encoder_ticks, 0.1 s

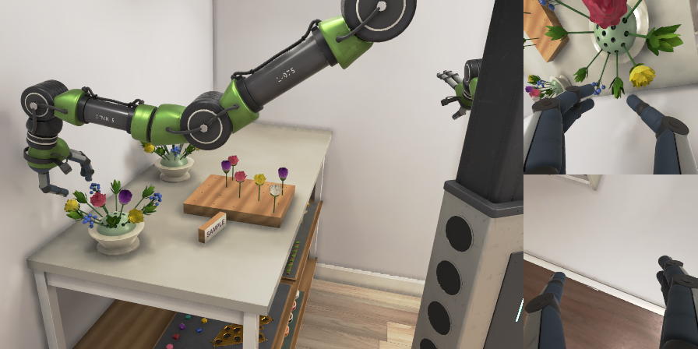R joints 17 -6 138 -12 -92 -19, 536 -379 1163, 94 -25 -22, 29 31 90, 126, tips 0 -75 146, 12 74 147, -12 74 147. L joints 66 47 53 1 -83 -126, 424 787 1020, 43 -35 -83, -30 81 -50, 45, tips 0 32 146, 12 -31 147, -12 -31 147. Torso joints 708. Base. Camera -648 676 1471, 87 -30 -39, -31 -95 3
2245,1979,3621,1907,999,1826,126,0,-75,146,12,74,147,-12,74,147,2794,2582,2650,2063,1101,617,45,0,32,146,12,-31,147,-12,-31,147,708,0,0,2048

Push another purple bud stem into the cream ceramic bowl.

2246,1980,3620,1907,999,1826,126,0,-75,146,12,74,147,-12,74,147,2776,2516,2813,2054,1029,595,46,0,32,146,12,-31,147,-12,-31,147,708,0,0,2048
